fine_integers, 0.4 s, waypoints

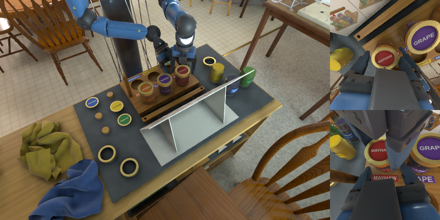R 449 60 76, 78 13 -62, 17 -99 0, 81. L 482 67 121, 0 0 -100, -67 -74 0, 85. Base. Camera 974 -312 723, -48 26 -84, 53 85 -4
44917,6027,7564,-27488,-2311,-13394,8143,48176,6705,12092,29267,-11357,-16,8450,0,0,0

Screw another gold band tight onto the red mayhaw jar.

44909,6030,7563,-27483,-2310,-13399,8143,48204,6707,12091,29304,-11256,-17,4450,13,14,2
